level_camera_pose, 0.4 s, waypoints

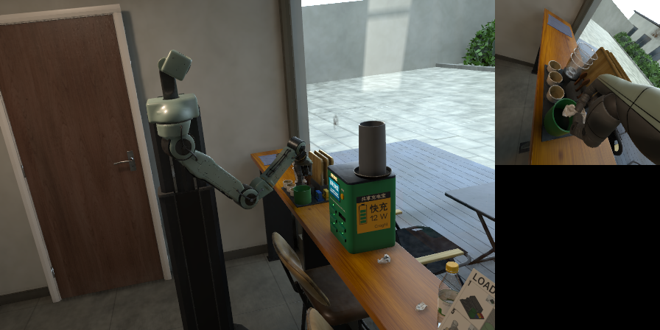R 203 757 1973, -1 100 -1, 38 1 93, 0, tips 21 45 129, 26 62 131, 8 54 76, -13 52 68. Base. Camera 881, -3 31 95, 99 11 0
R551689743499600499538501593000t500500500i500500500m500500500r500500500 B500500500

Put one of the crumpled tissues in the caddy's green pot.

R551698748500600500533500594000t502507497i501493496r500499500
